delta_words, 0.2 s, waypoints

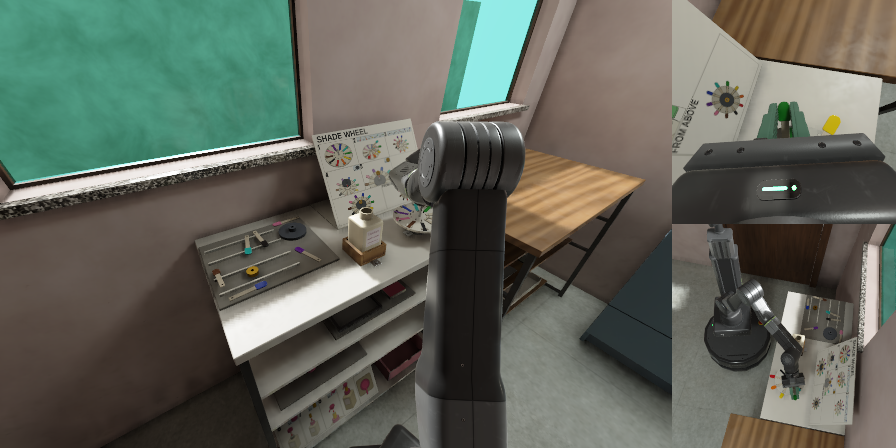R 315 416 792, 37 73 57, 78 8 -62, 17. Base. Head 42 34. Camera 496, 0 55 83, 100 0 0

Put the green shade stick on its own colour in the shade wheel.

R down 1 near 1 tipaway 0 close 17 B500500500
